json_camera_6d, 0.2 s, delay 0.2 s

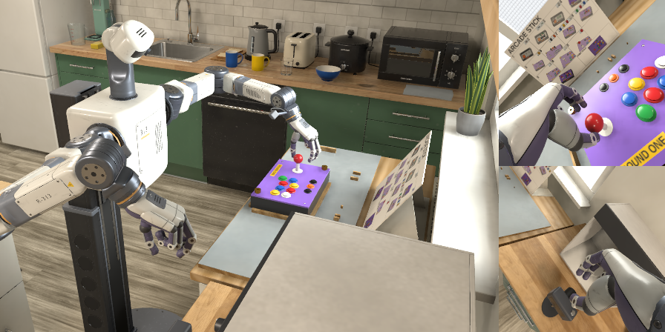R -161 163 956, -2 89 45, 100 0 5, 35, tips 15 22 124, 23 72 126, 6 72 125, -10 41 66, -21 39 60. L 198 -36 1773, -2 89 45, -85 -26 47, 50, tips 22 -11 125, 24 -76 125, 6 -76 125, -10 -40 66, -21 -39 60. Camera 897, 2 -89 -45
{"right": {"position": [-0.161, 0.163, 0.956], "rotation": [-0.045, -0.449, 0.892, 0.999, 0.000, 0.051], "gripper": 0.035, "thumb": [0.015, 0.022, 0.124], "index": [0.023, 0.072, 0.126], "middle": [0.006, 0.072, 0.125], "ring": [-0.010, 0.041, 0.066], "little": [-0.021, 0.039, 0.060]}, "left": {"position": [0.198, -0.036, 1.773], "rotation": [-0.533, 0.374, -0.759, -0.846, -0.258, 0.467], "gripper": 0.050, "thumb": [0.022, -0.011, 0.125], "index": [0.024, -0.076, 0.125], "middle": [0.006, -0.076, 0.125], "ring": [-0.010, -0.040, 0.066], "little": [-0.021, -0.039, 0.060]}}

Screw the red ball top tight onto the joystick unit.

{"right": {"position": [-0.157, 0.162, 0.958], "rotation": [-0.046, -0.448, 0.893, 0.999, 0.003, 0.053], "gripper": 0.035, "thumb": [0.016, 0.021, 0.125], "index": [0.024, 0.073, 0.126], "middle": [0.006, 0.072, 0.125], "ring": [-0.010, 0.041, 0.065], "little": [-0.021, 0.039, 0.060]}, "left": {"position": [0.167, -0.037, 1.778], "rotation": [-0.498, 0.379, -0.780, -0.867, -0.245, 0.434], "gripper": 0.044, "thumb": [0.015, -0.018, 0.124], "index": [0.023, -0.076, 0.125], "middle": [0.006, -0.077, 0.125], "ring": [-0.010, -0.040, 0.066], "little": [-0.021, -0.039, 0.059]}}
